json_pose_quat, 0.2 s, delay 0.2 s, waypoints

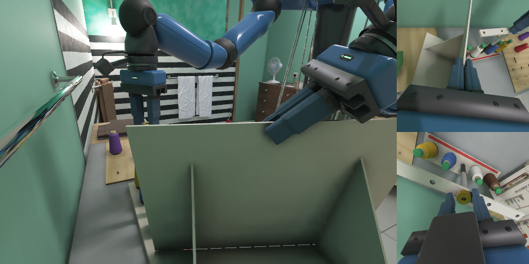R 714 -175 291, 0 -1 -100, -26 96 -1, 36. L 710 133 353, 41 -60 -69, -70 -69 18, 7. Base. Camera 967 227 443, -69 -63 -36, -68 73 2
{"right": {"position": [0.714, -0.175, 0.291], "rotation": [0.000, -0.133, 0.991, -0.004], "gripper": 0.036}, "left": {"position": [0.710, 0.133, 0.353], "rotation": [0.228, 0.860, -0.322, 0.324], "gripper": 0.007}, "base": [0.000, 0.000, 0.000]}

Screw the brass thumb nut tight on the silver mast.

{"right": {"position": [0.714, -0.176, 0.292], "rotation": [0.000, -0.276, 0.961, -0.003]}, "left": {"position": [0.710, 0.133, 0.354], "rotation": [0.230, 0.859, -0.324, 0.322], "gripper": 0.000}}
